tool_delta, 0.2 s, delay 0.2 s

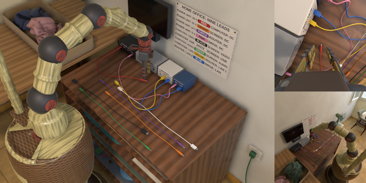R 18 1294 1435, 0 100 -1, -27 -1 -96, 44. Base. Camera 2063, -2 71 70, 100 2 0

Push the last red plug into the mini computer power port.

R479502524499499506500 B500500500
